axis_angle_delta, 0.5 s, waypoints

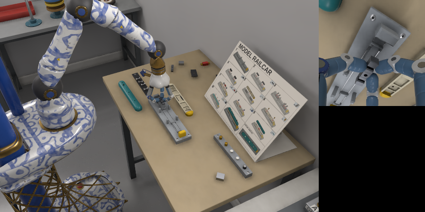R 466 -190 49, 0 -9 -100, 97 -24 2, 13, tips 0 -17 133, 11 7 132, -12 8 132. Base. Camera -159 -1013 950, 44 60 -67, 78 -62 -3

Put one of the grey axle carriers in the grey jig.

position: 0.0 0.7 -1.1; rotation: 0.22 0.18 -0.96 0.3; gripper: 0.0; thumb: 0.0 0.3 -0.1; index: 0.0 -0.4 -0.1; middle: 0.0 -0.4 -0.1
base: 0.0 0.0 0.0
